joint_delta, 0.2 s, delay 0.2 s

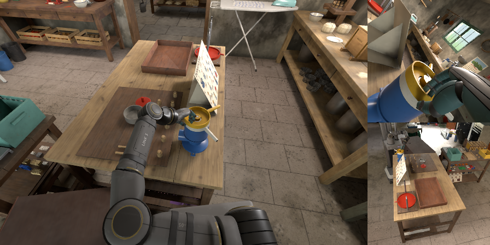R joints -89 79 -92 102 32 59 64, 489 88 198, 13 -27 -96, 44 -85 29, 17, tips 13 24 104, 18 55 105, 3 53 105. Torso joints 571. Base. Head -6 49. Camera 17 152 740, 66 -7 -75, -10 -99 0

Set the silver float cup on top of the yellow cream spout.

R500464471454476506461499t500499500i500499500m500501500 B500500500
